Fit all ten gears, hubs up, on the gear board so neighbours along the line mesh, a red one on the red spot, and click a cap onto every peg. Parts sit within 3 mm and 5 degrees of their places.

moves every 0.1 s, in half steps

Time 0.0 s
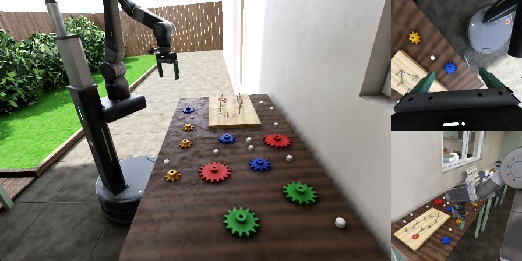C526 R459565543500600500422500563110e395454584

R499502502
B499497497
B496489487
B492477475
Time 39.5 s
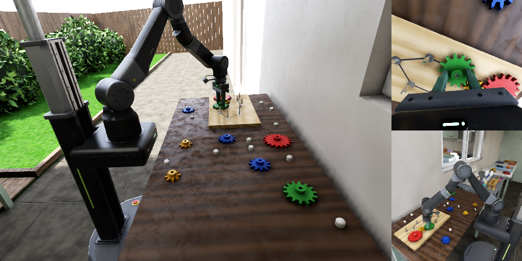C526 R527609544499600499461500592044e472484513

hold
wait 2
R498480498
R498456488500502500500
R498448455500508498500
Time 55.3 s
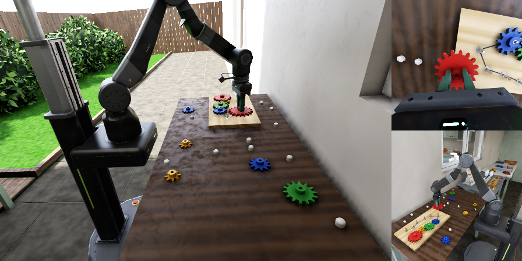C526 R545596488500600499482501598026e478473483

R432504584502492500500
R447510563500492500500
R467516538
R486512516502498502500
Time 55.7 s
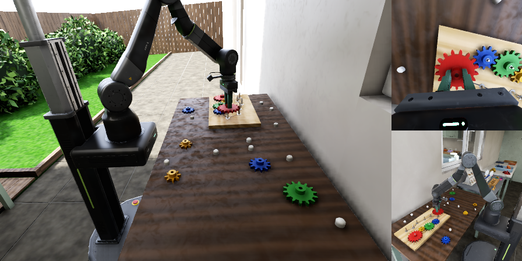C526 R533597505500600499476501597026e472472490

hold
R498500498
hold
hold
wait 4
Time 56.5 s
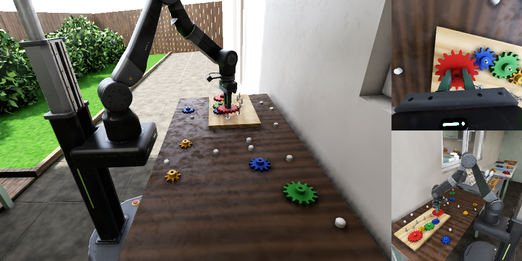C526 R532598505499600500476500597026e472472490

R498508498
R496518497500500498500
R496526497
R498530498
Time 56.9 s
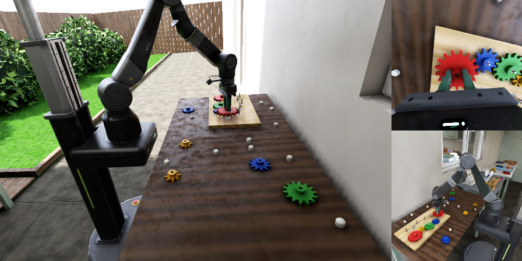C526 R532601505500600500476500597026e474473491

R500530498
R498530498
R498524500
R498520500
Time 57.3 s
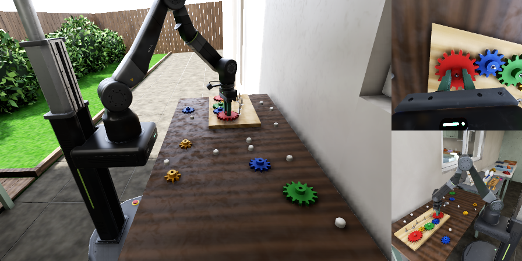C526 R532608505500600500476500597026e477476493

R498514500
hold
R498502498
hold
hold
R498502498500500500518
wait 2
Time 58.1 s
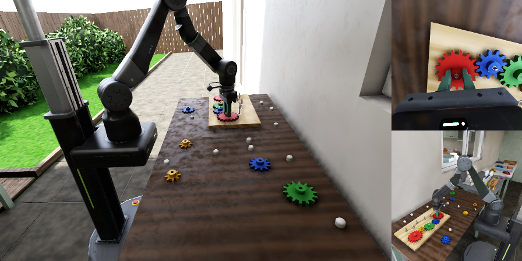C526 R532609505500600500476500597026e478477494

hold
hold
hold
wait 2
R496478497500502500500
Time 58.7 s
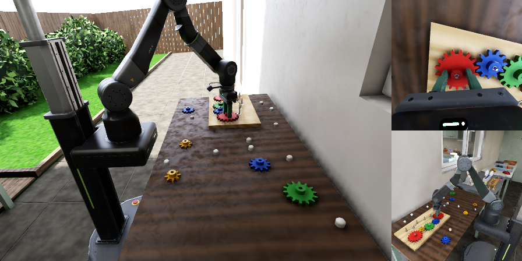C526 R532609505500600500476500597044e478478494

R493456491500504500500
R477448461500510500500
R459458430500516502500
R448474410500518502500
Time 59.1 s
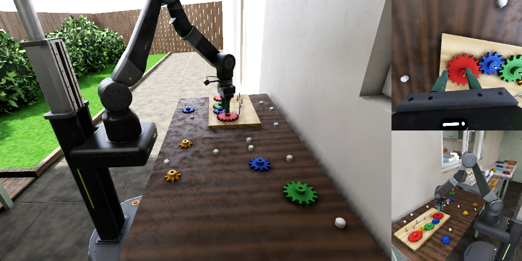C526 R528599497499600500483500599044e471470487

R445490404500520502500
R443498403499520504500
R443500403499520504500
R443502403500520502500
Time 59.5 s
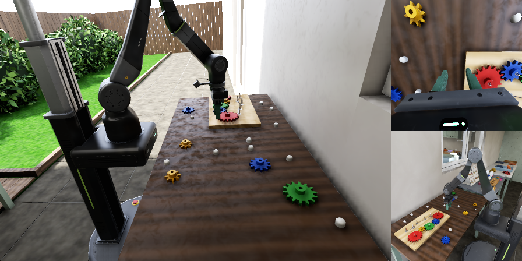C526 R516598477497600501498499600044e465464476

R443502403498518502500
R443502403498518502500
R445502404500520502500
R445502404500520502500
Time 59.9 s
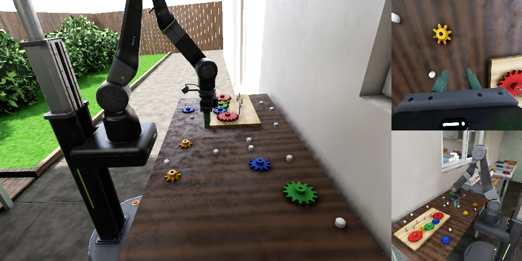C526 R505598459497600501510500599044e461460465

R443502403499518504500
R442500405499518504500
R444502406500520502500
R445502404498520502500
